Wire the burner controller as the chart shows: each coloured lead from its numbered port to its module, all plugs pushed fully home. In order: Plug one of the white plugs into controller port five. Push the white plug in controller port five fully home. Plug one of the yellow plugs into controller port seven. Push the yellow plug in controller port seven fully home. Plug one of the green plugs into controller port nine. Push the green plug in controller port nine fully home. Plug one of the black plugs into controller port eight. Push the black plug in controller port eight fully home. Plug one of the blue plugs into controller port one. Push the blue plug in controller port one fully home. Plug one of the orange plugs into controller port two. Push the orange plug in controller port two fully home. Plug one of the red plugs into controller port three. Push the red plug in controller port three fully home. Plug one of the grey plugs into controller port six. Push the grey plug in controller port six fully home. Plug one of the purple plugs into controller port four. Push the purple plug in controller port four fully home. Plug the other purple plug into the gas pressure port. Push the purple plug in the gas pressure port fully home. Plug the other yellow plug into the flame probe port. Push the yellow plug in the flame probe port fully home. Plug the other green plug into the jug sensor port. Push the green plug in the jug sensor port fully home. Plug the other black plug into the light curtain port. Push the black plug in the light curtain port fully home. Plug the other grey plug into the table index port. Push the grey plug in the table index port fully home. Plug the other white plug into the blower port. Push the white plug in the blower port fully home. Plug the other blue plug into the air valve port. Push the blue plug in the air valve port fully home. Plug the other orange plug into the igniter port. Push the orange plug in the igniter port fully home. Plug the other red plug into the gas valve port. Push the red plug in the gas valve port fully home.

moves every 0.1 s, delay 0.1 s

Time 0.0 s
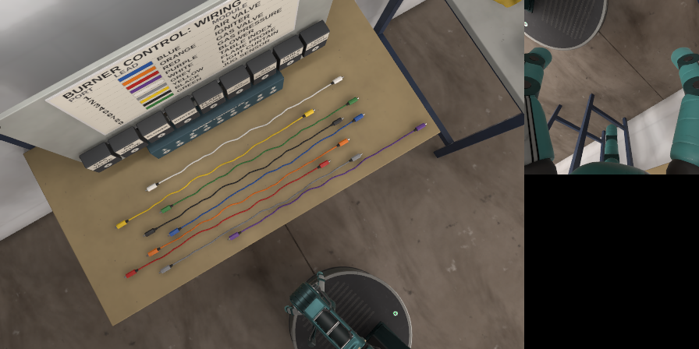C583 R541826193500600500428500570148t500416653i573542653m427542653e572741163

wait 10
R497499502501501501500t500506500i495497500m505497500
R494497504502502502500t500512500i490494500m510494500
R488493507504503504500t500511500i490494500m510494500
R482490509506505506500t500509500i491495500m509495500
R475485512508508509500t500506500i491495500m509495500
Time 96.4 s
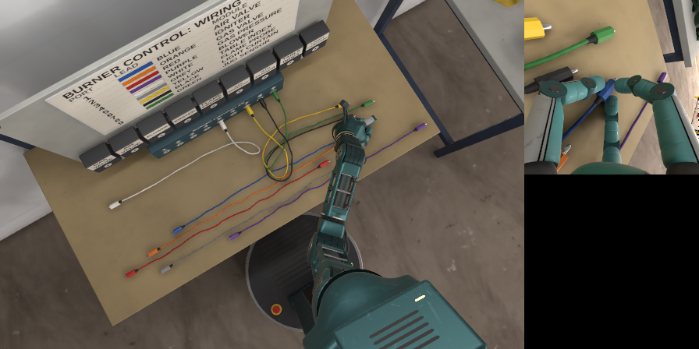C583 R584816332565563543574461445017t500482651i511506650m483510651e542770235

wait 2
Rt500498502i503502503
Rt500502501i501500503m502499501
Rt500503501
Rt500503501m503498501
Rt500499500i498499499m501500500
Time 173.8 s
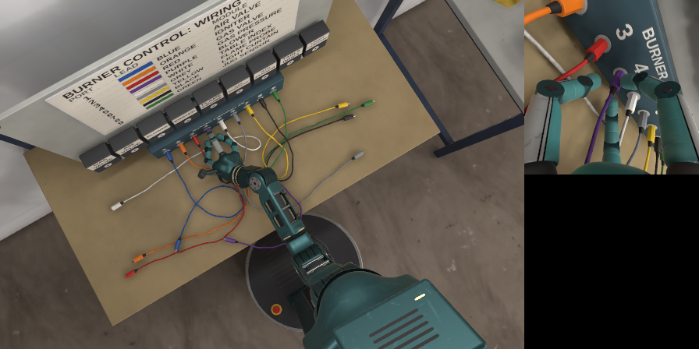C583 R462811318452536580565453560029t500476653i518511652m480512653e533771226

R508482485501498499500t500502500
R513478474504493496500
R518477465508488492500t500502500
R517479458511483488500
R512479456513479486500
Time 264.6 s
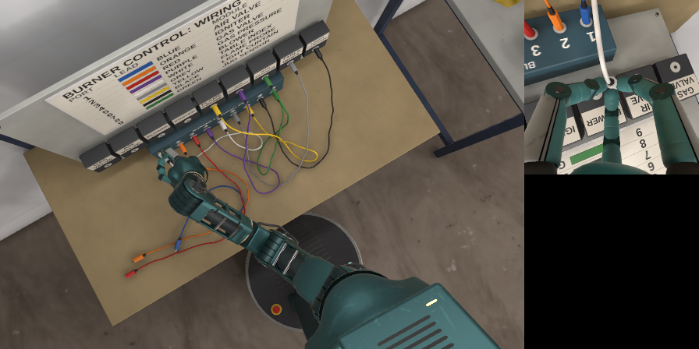C583 R435775299438560551426435485007t500485651i513508652m496503647e509757236

R500505512t500505498i493494496m497501501
R499502505500501500500i493494496
Ri493494496m498501501
R500499499t500504498i495495497m498501501
Rt500503499i497496498m497502502
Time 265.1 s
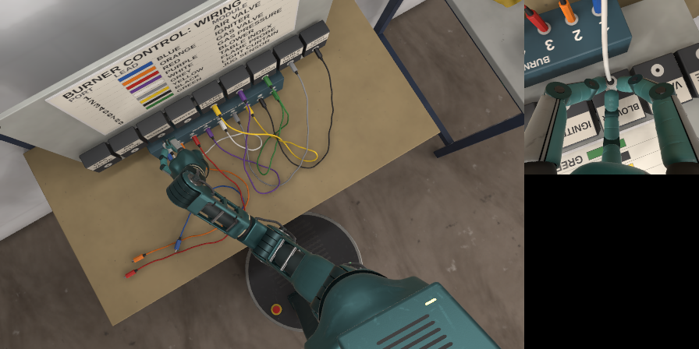C583 R436775304442560555425434493008t500485651i513508652m494504648e507756238

Ri497496498
Ri497496498
Ri497496498
Ri497496498
Ri497496498
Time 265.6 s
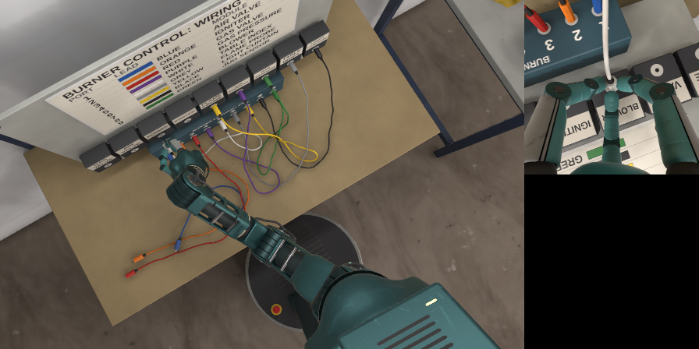C583 R436775304442560555425434493011t500484652i513508652m491505650e507756238

Ri497496498
Rt500504498i497496498
R500500501499501500500t500505498i496495498m501500500
R499500503496503498500t500502500
R497500505494504497500t500502500i496498499m503498499
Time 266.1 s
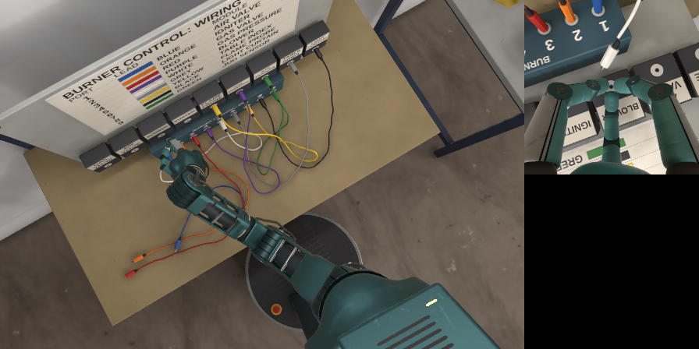C583 R437775304442561555425434493006t500488650i510506650m491505650e507756238

R496500506493505496500t500497502i503501502m497502502
Rt500501499i498499499m502499499
Rt500498502i504502503m496502503
Ri503502502
hold
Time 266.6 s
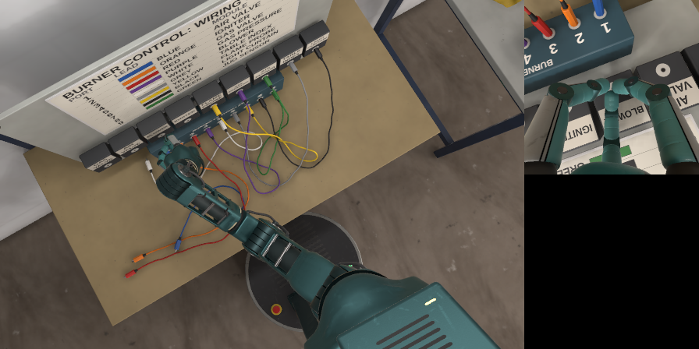C583 R435775306448567553422438503005t500488651i509505651m491505650e502752242

hold
R499500498502499504500t500496500i504502500m496502500
R497503496503499508500t500493500i506504500m494504500
R495515492505499516500
R494526488506499523500
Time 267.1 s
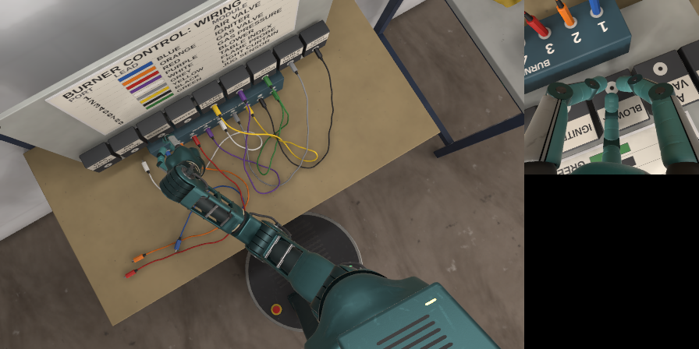C583 R435776305444563554425434501017t500483653i514508652m486508652e504754241

R498532481504501528500
R502528477501503531500
R507523475497506531500
R509519477493509530500
R506515481488512525500
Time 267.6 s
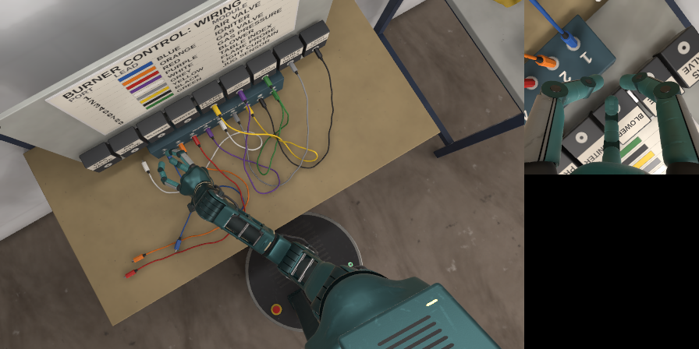C583 R434788296425530559464407500024t500480653i518510652m482510653e526763226

R499513485483515520500
R487510491479518512500
R477508496477519505500
R473506497476519504500
R474508495476518506500
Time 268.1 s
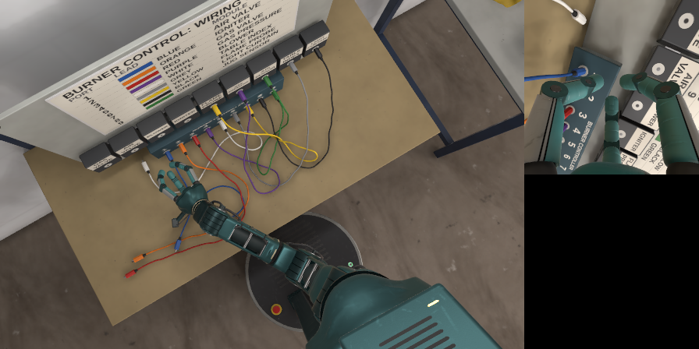C583 R431794290436528572497406534024t500480653i518510652m482510653e526763224

R480511493477518511500
R485514493479518515500
R487517493479518516500
R485516494479518515500
R483515494479518513500
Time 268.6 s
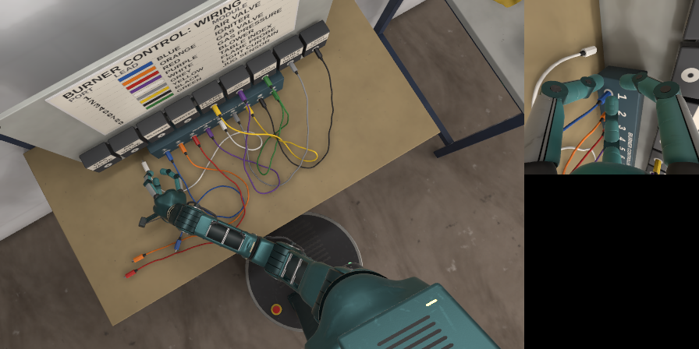C583 R421800287453547575531429564024t500480653i518510652m482510653e515760229

R483513495480517511500
R488511496483514509500
R495509498488510507500
R500506499493505504500
R501502500498502502500
